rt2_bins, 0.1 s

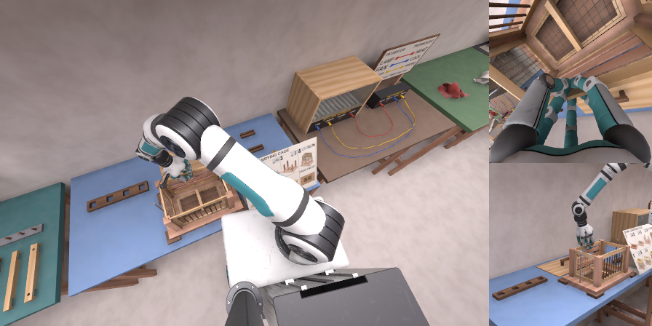R 453 362 183, -3 -34 -94, 99 14 -8, 17, tips 0 -10 145, 10 -2 147, 9 17 146, -10 18 146, -8 -1 151. Base. Camera 6 175 1004, 49 -10 -87, -19 -98 0

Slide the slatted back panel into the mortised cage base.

0 128 128 128 128 128 128 252 128 123 130 131 126 129 129 129 129 127 129 129 124 126 129 128 128 128
